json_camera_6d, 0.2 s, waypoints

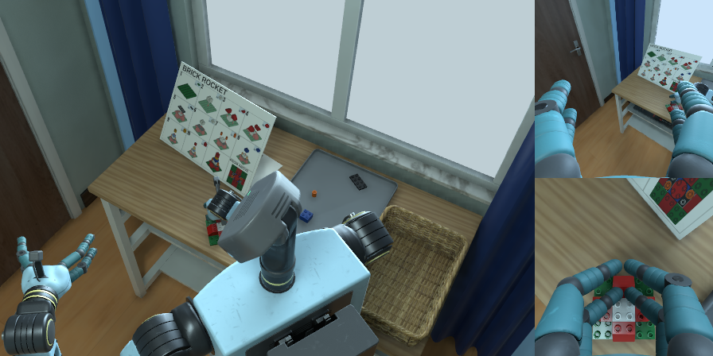R -149 100 1753, -13 12 98, 97 -17 15, 1, tips 19 -9 130, 19 8 130, -19 8 129, -19 -9 130. L -424 141 1130, -10 -56 82, 99 -3 10, 112, tips 19 66 131, 19 -66 131, -19 -66 131, -19 66 131. Base. Camera 1467, 0 -64 -76
{"right": {"position": [-0.149, 0.100, 1.753], "rotation": [-0.187, -0.978, 0.095, 0.974, -0.173, 0.146], "gripper": 0.001, "thumb": [0.019, -0.009, 0.130], "index": [0.019, 0.008, 0.130], "middle": [-0.019, 0.008, 0.129], "ring": [-0.019, -0.009, 0.130]}, "left": {"position": [-0.424, 0.141, 1.130], "rotation": [0.032, -0.830, -0.557, 0.994, -0.030, 0.103], "gripper": 0.112, "thumb": [0.019, 0.066, 0.131], "index": [0.019, -0.066, 0.131], "middle": [-0.019, -0.066, 0.131], "ring": [-0.019, 0.066, 0.131]}, "base": [0.000, 0.000, 0.000]}

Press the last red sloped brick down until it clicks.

{"right": {"position": [-0.150, 0.101, 1.753], "rotation": [-0.187, -0.978, 0.094, 0.974, -0.173, 0.146], "gripper": 0.000, "thumb": [0.019, 0.000, 0.126], "index": [0.019, -0.005, 0.124], "middle": [-0.019, -0.005, 0.124], "ring": [-0.019, 0.004, 0.124]}, "left": {"position": [-0.423, 0.141, 1.129], "rotation": [0.033, -0.830, -0.557, 0.994, -0.030, 0.103], "gripper": 0.112, "thumb": [0.019, 0.066, 0.131], "index": [0.019, -0.066, 0.131], "middle": [-0.019, -0.066, 0.131], "ring": [-0.019, 0.066, 0.131]}, "base": [0.000, 0.000, 0.000]}
